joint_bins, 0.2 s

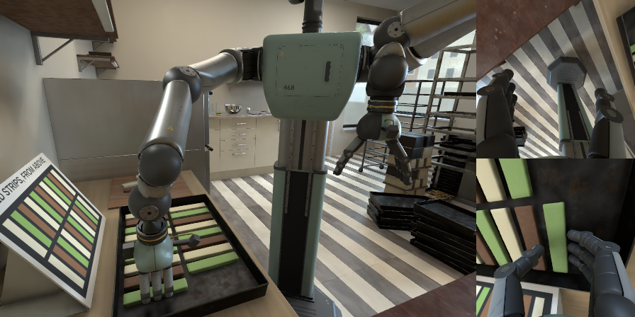R joints 79 16 -121 42 -71 16 84, 604 -287 37, -17 -13 -98, 78 58 -21, 38, tips 0 -28 145, 23 27 147, 0 28 146, -23 29 146. L joints 126 38 -125 140 -62 10 -84, 361 175 276, 0 0 -100, 0 -100 0, 126, tips 0 76 145, 23 -74 147, 0 -74 147, -23 -74 147. Torso joints 838. Base. Camera 1014 14 472, -93 -25 -27, -27 96 2

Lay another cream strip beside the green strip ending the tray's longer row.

140 159 141 179 124 108 139 93 128 128 128 128 127 128 128 128 128 128 128 128 128 128 128 128 128 128 129 255 128 128 128 128 128 128 128 128 128 128 128 128 128 128 128 128
